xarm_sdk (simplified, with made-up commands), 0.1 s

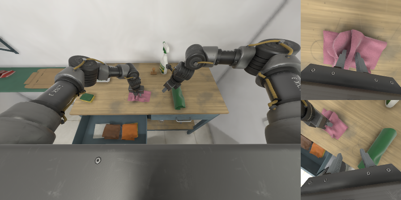R 535 -111 1036, 24 24 -94, 71 -70 0, 55. L 592 101 876, 16 -2 -99, -12 -99 0, 28. Base. Head 0 59. Camera 118 0 1573, 52 0 -86, 0 -100 0
right.set_servo_cartesian([535.3, -111.5, 1036.3, -179.9, -20.0, 45.4])
right.set_gripper_position(427)
left.set_servo_cartesian([592.3, 101.2, 875.6, 179.9, -9.2, -7.0])
left.set_gripper_position(216)
base.move(0.0, 0.0, 0.0)
head.move(-0.1, 58.9)

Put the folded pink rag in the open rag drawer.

right.set_servo_cartesian([535.0, -111.6, 1036.5, -179.9, -20.0, 45.4])
left.set_servo_cartesian([592.4, 102.1, 871.4, 179.8, -9.3, -6.9])
